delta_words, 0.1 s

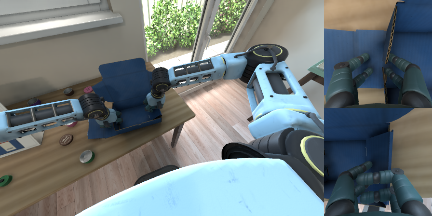R -46 476 335, -19 97 14, 93 14 33, 0, tips 19 -20 131, 19 -21 85, -19 -21 84, -19 -16 127. L -260 515 269, -9 97 23, 94 1 33, 36, tips 19 26 131, 19 -26 131, -19 -19 130, -19 23 130. Base. Head -20 55. Camera 537, 0 82 57, 100 0 0

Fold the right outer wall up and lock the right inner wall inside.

R down 1 away 1 tipaway 0t500499500i500500500m500500500r500500501 L down 11 tipaway 1 close 1t500501500i500501500m500508499r500506503 B500500500
